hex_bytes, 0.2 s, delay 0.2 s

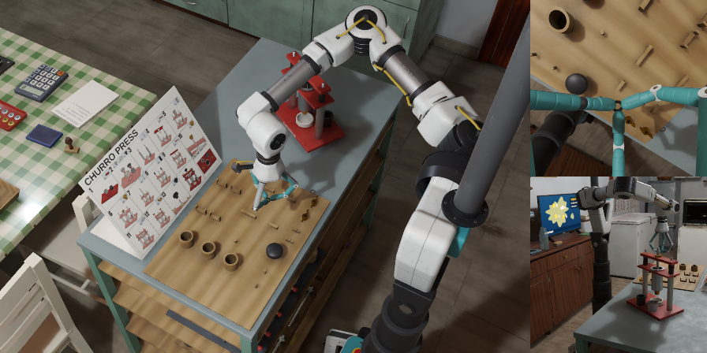R 4 1329 953, -1 100 0, 40 1 91, 9, tips 0 -11 167, 10 5 168, -10 6 168. Base. Camera 1461, 0 78 62, 100 0 0

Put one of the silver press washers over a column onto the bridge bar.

887A327307F6815816FFF800800800800800800800800800800800800
